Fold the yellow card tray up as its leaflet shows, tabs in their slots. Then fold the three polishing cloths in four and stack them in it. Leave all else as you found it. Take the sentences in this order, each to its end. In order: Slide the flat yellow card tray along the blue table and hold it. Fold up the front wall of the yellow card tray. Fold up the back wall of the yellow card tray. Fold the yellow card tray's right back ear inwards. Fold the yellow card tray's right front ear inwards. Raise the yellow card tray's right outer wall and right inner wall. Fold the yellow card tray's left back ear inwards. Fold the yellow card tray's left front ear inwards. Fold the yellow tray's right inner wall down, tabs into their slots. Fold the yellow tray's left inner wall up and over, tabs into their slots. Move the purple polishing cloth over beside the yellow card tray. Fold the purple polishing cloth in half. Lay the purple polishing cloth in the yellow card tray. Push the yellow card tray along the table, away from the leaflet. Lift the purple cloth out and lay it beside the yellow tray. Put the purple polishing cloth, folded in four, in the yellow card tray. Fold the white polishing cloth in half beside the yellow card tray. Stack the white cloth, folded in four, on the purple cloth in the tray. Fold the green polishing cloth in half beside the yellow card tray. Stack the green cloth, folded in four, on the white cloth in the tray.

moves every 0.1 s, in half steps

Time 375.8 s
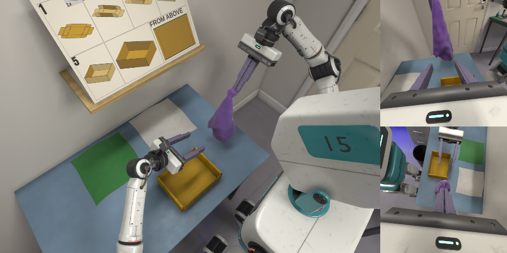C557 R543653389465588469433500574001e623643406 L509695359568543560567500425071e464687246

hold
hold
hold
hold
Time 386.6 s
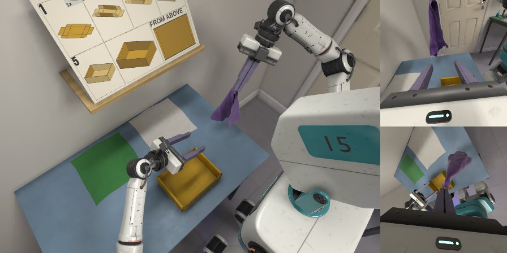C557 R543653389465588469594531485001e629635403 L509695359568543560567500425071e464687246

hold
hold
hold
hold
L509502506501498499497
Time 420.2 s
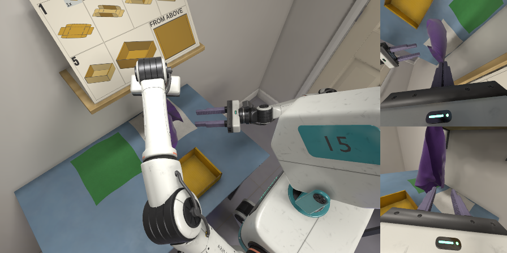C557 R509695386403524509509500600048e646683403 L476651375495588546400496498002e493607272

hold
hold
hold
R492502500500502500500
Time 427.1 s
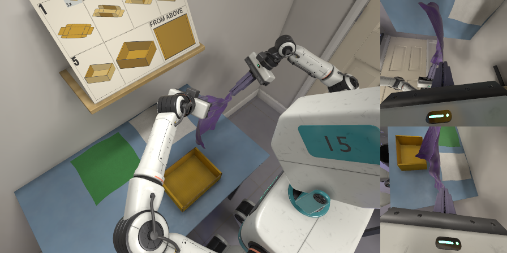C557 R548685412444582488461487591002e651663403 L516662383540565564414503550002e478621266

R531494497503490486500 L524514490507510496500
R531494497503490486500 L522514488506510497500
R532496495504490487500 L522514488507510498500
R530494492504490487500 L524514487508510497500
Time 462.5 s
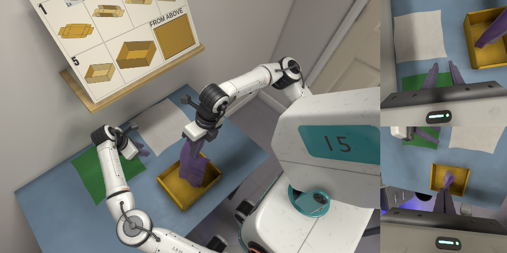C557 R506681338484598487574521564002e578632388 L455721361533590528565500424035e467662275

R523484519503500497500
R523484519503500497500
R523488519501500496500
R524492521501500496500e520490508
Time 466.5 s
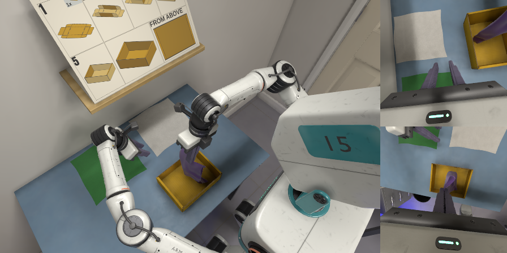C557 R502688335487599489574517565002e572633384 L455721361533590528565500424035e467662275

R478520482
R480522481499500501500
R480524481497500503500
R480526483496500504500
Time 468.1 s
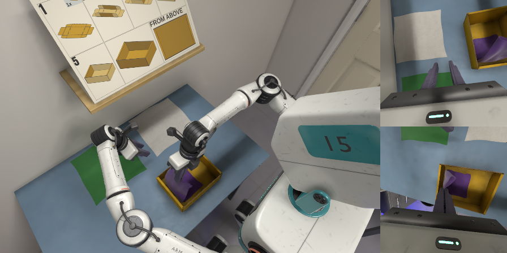C557 R492712326478596481572529563002e566646384 L455721361533590528565500424035e467662275

hold
R500500500
hold
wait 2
R503504506496500504500
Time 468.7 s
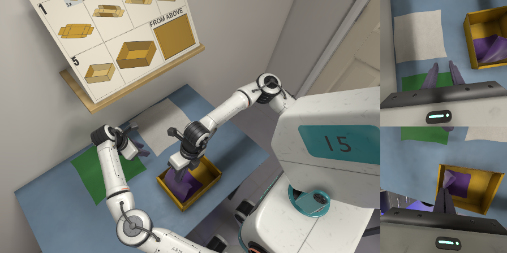C557 R492712326478596481572529563002e566647384 L455721361533590528565500424035e467662275

R509508511490502510500
R514510514488502513500
R519512515488500513500
R519516515488498513500
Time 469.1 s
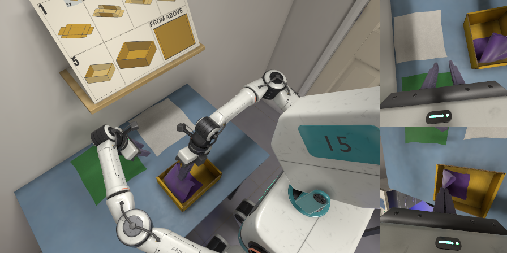C557 R495715329469591473569541559002e574651392 L455721361533590528565500424035e467662275

R520518517488498513500
R522520518488500513500
R522522518488500513500
R520524517488500513500
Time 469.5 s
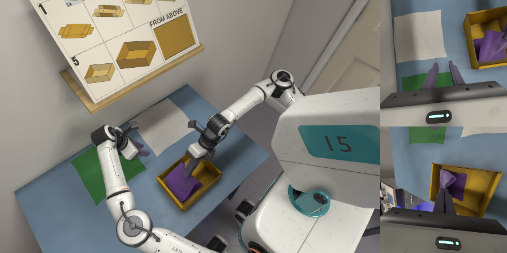C557 R500719333460584465564554555002e586658401 L455721361533590528565500424035e467662275

R519524515488500513500
R517524514489500514500
R516526515489500514500e550528517
R513526512489500512500e547530515
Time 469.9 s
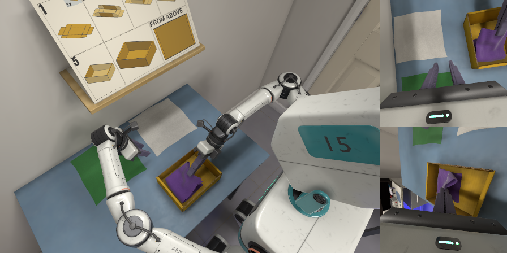C557 R503725337451576458558565550002e598665406 L455721361533590528565500424035e467662275

R513524510490500510500e538530509
R510522507492500509500
R507520507492500509500
R504516504494500509500
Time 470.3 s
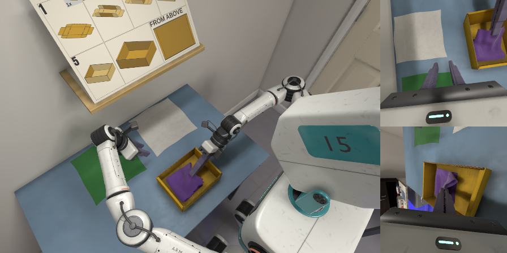C557 R505730338446570453553572546002e605671407 L455721361533590528565500424035e467662275

R503514503496500507500
R501508501
hold
hold
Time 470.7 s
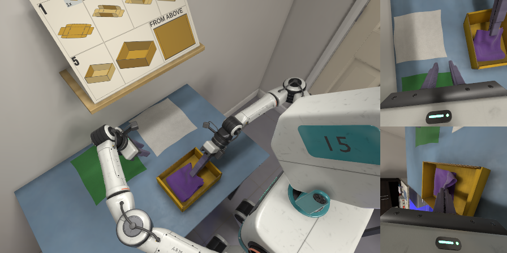C557 R506731338444568452551573545002e608674408 L455721361533590528565500424035e467662275

R499504501499498499500
R497510500497496500500
R494514497497494503500
R491514497497494503500
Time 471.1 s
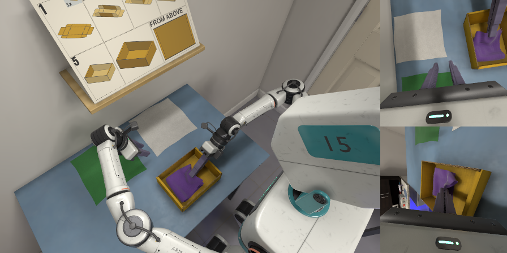C557 R505733338446567449549574545002e607676407 L455721361533590528565500424035e467662275

R490514496497494503500
R490516496497494503500
R491514497497496503500
R494512497497496503500
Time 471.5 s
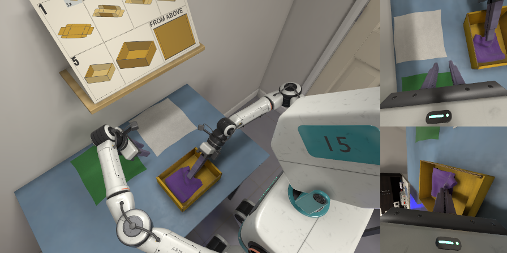C557 R503736337447565446546576546002e606679406 L455721361533590528565500424035e467662275

hold
hold
hold
R500494500
R501488499500502503500
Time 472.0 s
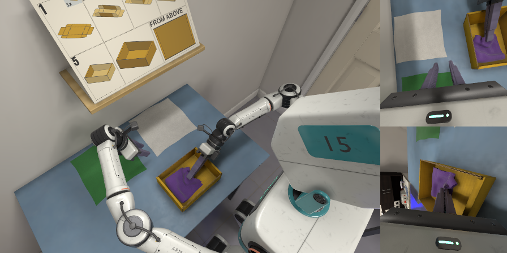C557 R503736337447564445545577546002e605680406 L455721361533590528565500424035e467662275

R501484496499502504500
R503486497497502503516
R501490499
hold
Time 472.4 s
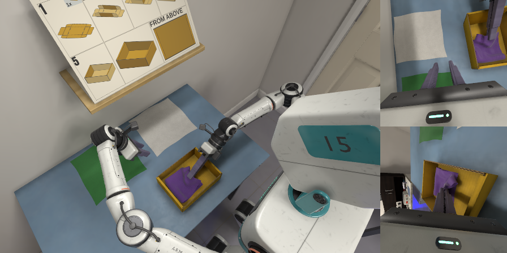C557 R503734337445563445544578544006e607679407 L455721361533590528565500424035e467662275

hold
R501500501
R507498507
R516496512500500500505
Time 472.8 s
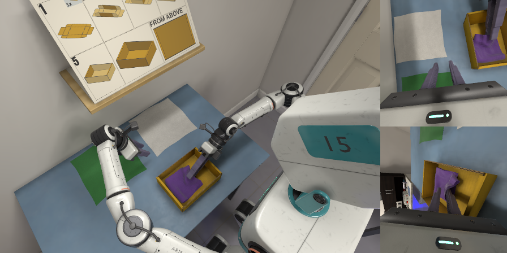C557 R504733337444563445544578544018e608679407 L455721361533590528565500424035e467662275

R523488519501500499500
R526480522503498497500
R520472525508492500500
R516468524514484505503
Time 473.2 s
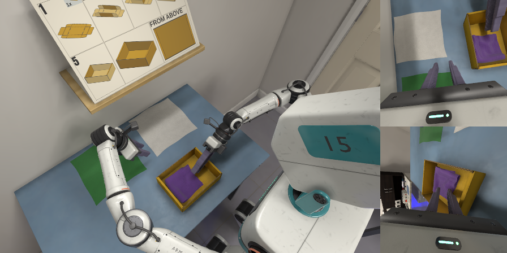C557 R509729342446565446543576548023e613677408 L456721361533590528565500424035e467662275

R512466525516480507500
R510470524514480505500
R506482514509488503500
hold
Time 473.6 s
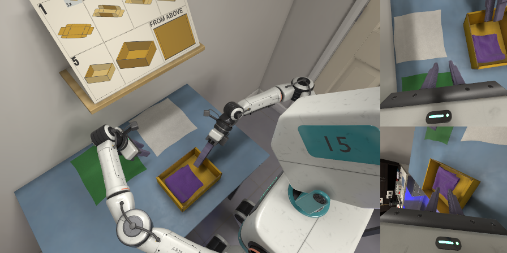C557 R511723347450568446533573560026e615673409 L455721361533590528565500424035e467662275

hold
R500500500500500500500
R500498503501498501500
R502488513507492504500
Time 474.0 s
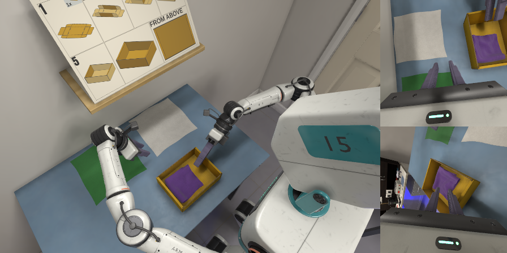C557 R511722347451568446532572562026e615673409 L455721361533590528565500424035e467662275

R505480524513484507503
R506478531516480507500
R503482534517480505500
R498488534517480505500
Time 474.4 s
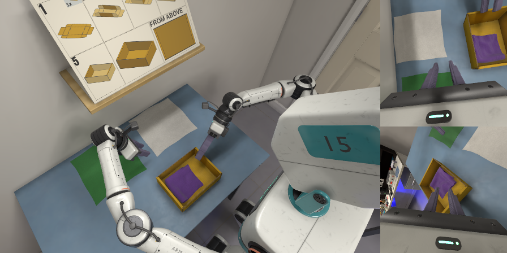C557 R512718354455572448519565574029e615671409 L455721361533590528565500424035e467662275

R495492534516478507500
R495496537516478507500
R494498538516480507500 L501500501
R494498538516480507500 L504502504
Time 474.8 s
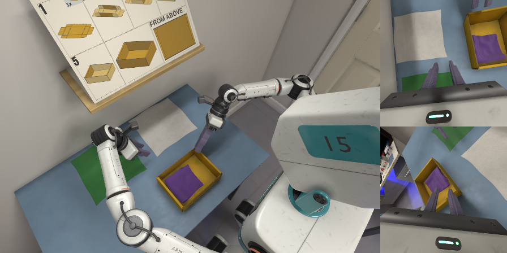C557 R511717362459576449503556583029e612670409 L456721361533590528565500424035e467662275

R492498540517480505500 L506506508
R492498540517480505500 L510510513
R491498538517480508500e487486499 L512514517
R492498540517482508500 L513516518499500501500
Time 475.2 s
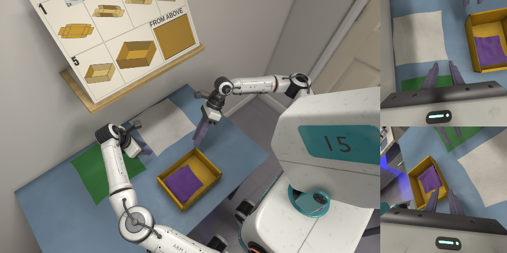C557 R509717371463580453486545588029e609668408 L458723364533590528565500424035e468663277

R492498540516482507503 L516516521
R492500540517480505500 L516516521
R492500540517480505500 L516516521
R491504538516480507500 L514516520
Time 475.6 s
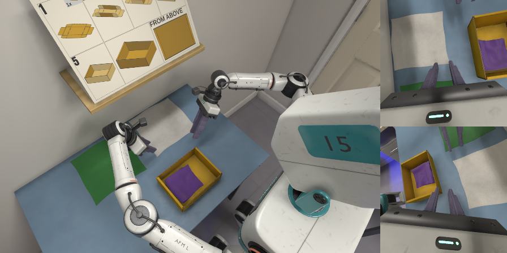C557 R507716380466584458471533590031e606667408 L461727369532591527565500424035e470665281

R489508540517480508500 L516516521
R487516540517480508500 L516516521
R484522540516480507500 L516516521
R482532541517482505500 L514516520
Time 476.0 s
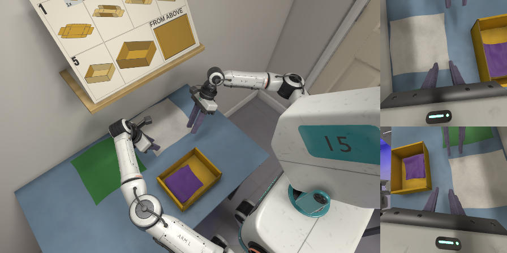C557 R504720389467587463455520587032e601667407 L465730373532591527565500424035e473667286

R481538540517482505500 L516516521
R481540540516480507500 L516514521
R479540539516480507503 L516514521
R482538536516484507500 L513514518
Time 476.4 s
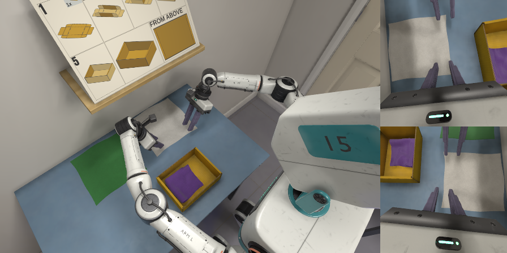C557 R500729397468589469442508581032e596670405 L468734378532591527565500424035e476668290

R482534530514486505500 L513514515
R485530527511488505500 L510510513
R486524523507492504500 L507506510
R492514514504496501500 L501504504501500501500
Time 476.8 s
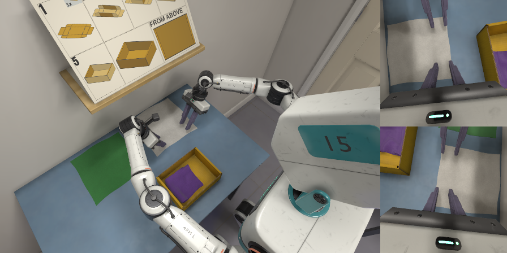C557 R497735403468590472436500576033e592672403 L470736380532591527565500424035e478669293

hold
L500500500
R501500501
hold
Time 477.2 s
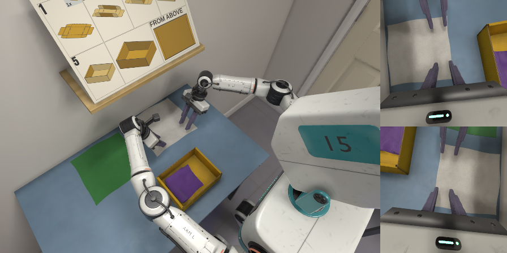C557 R497735403468591473435500576035e591673403 L470736380532591528565500424035e478670293

hold
hold
R500508500 L500506500
R501516499 L500514500
R500518497 L500518500
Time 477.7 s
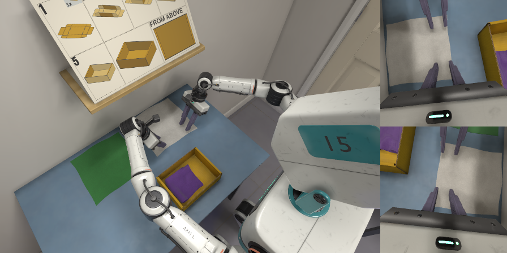C557 R497738403468591473435500576035e591673403 L470738380532591528565500424035e478670293

R500516500 L500518500499500499500
R500518500 L500518500
R500518500 L501516501
L500508500
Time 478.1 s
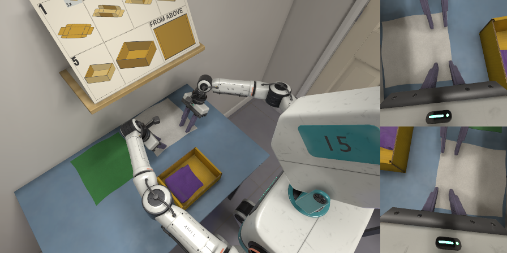C557 R497741403468591473435500576035e591675403 L471741380532591527565499424035e479672294

R500502500
L499500499
hold
hold
R500504500 L500502500
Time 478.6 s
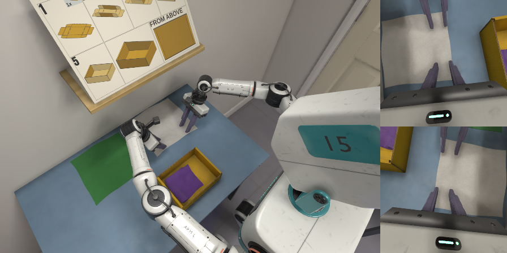C557 R497741403468591473435500576035e591675403 L470741380532591527565500424035e479672294

R500506500 L500504500
R500508500
L499504501
R500510500 L499504501
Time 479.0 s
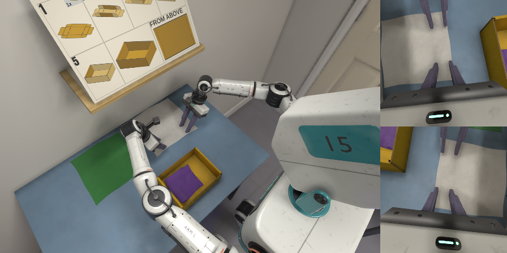C557 R497742403468591473435500576035e591676403 L470742380532591527565500424035e480673294

L500504500
R501510499500500500497
R500508500500500500490 L500506500
R500510500500500500490
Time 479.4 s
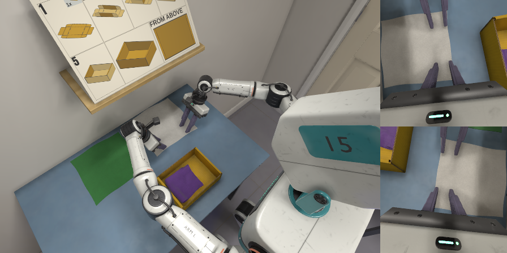C557 R497742403467590473436500576035e591676403 L470742380532591527565500424035e480673294

R500510500500500500490
R500510500501500499509
hold
hold
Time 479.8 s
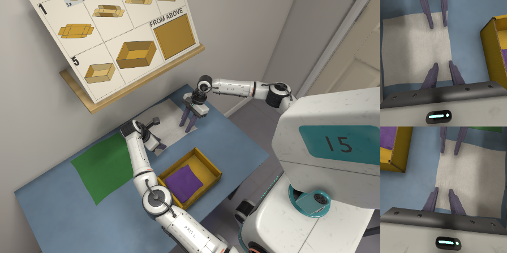C557 R497742403467591473436500576034e591676403 L470742380532591527565500424035e480673294

hold
hold
R501508499500500500492 L500506500500502500492
hold
hold
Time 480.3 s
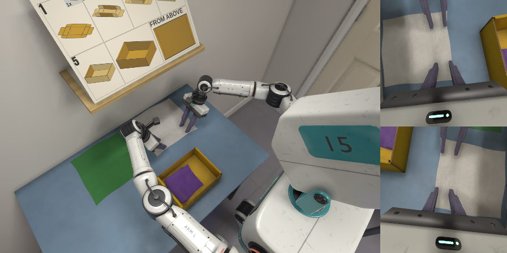C557 R497742403467590473436500576034e591676403 L470742380533591527564500423035e480673294

hold
L499506501500500500497
hold
hold
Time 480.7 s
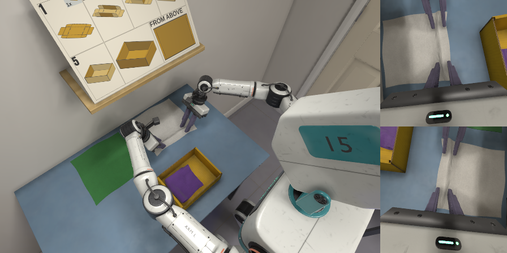C557 R497742402467590473436500576026e591676403 L470742380533590527564500423025e480673294

L500506500
hold
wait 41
R500510500500500500492 L500506500500500500493
hold
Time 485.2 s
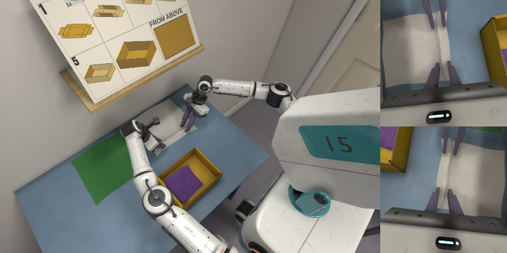C557 R497742402467590473436500576026e591676403 L470742380533590527564500423025e480673294

L500506500499500501493
hold
hold
R500510503501500499497
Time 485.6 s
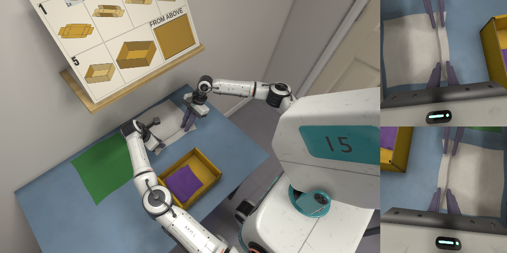C557 R497742402467590472436500576018e591676403 L471742380532591527564500423018e480673294

hold
hold
hold
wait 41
R501510501500500500493 L499506501499500499493
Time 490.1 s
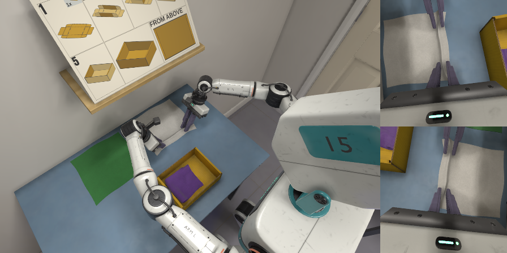C557 R497742402467590473435500576016e591676403 L470742380532591527564500423018e480673294

hold
L500506500500500500492
L500506500500500500497
R500510503501500499504
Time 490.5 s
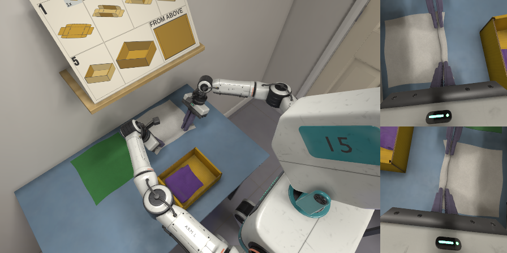C557 R497742402467590472435500576007e591676403 L470742380533591527564500423005e480673295

L500506500500500500504
hold
R501510501501500499497
hold
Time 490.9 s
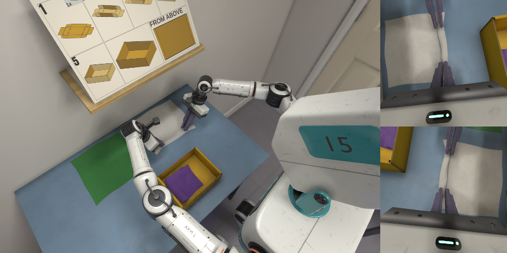C557 R497742402467591473435499576009e591676403 L470742380533591527564500423008e480673294

R501510501500500500497 L499506501500500500497
R501508501500500500497 L500506500500500500497
hold
hold
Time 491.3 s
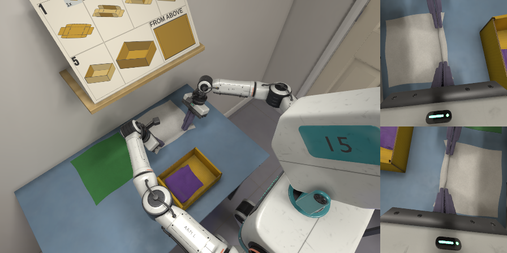C557 R497742402467590473435499576002e592676403 L470742380533590528564500423002e479673294

L499506501499500501497
hold
hold
hold
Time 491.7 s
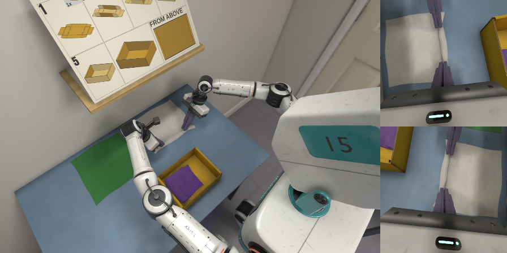C557 R497742402467590473435499576002e592676403 L470742380532591527564500423002e480673294

hold
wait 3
R501504504500500497500 L499498499
R501498504 L499492501
R501486504500500497500 L497480503
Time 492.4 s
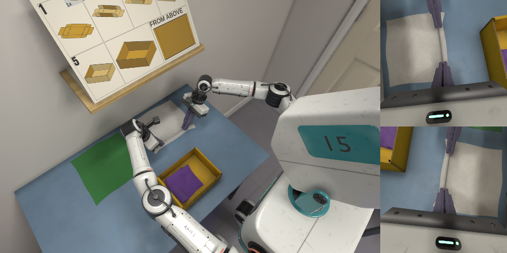C557 R497741403468591473435500576002e591676403 L470741381532591527564500423002e480672294

R501474504 L500472503
R502464507 L501464504
R503458508 L503460506
R506450508 L504450507
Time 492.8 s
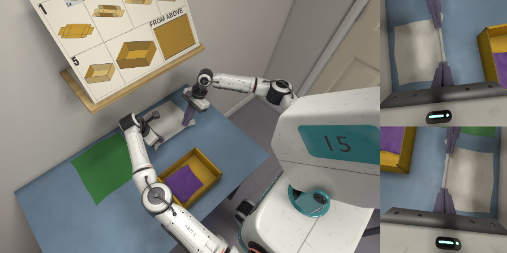C557 R497733404468591473435500576002e591672403 L471732382532591527564500423002e480669295

R510446510 L509446508
R513444512 L512444511
R514446514 L514446514
R517448514 L517448514
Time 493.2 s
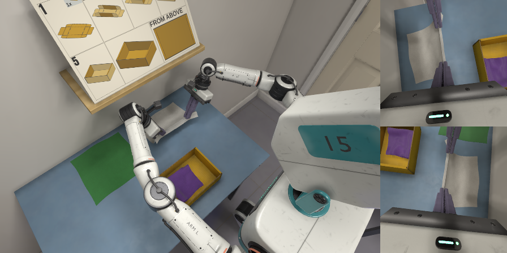C557 R500720407468591473435500576002e593667404 L474720384532591527564500423002e482662297

R521450515 L521450515
R526450517 L524450515
R527450518 L526450517
R529454519 L529454516
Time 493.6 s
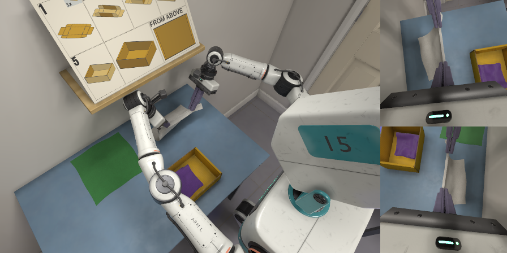C557 R505709410468591473435500576002e597662406 L479709388532591527565500424002e485657300

R530454518 L530454518
R537458522 L539444523
R501508504499500501500 L503500503499500501500 B500500500
R490530499
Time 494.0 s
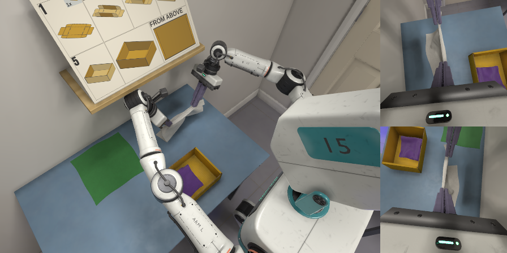C557 R507707410468590471435501576002e599660406 L480709388534590527565498424002e487656301

hold
hold
hold
hold
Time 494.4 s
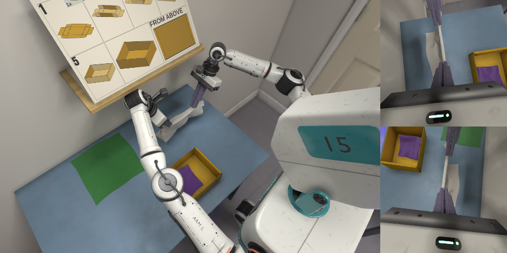C557 R507707411468590472435500576002e598660406 L480709388533590526565498424002e487656302

hold
hold
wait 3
E500495
E504474
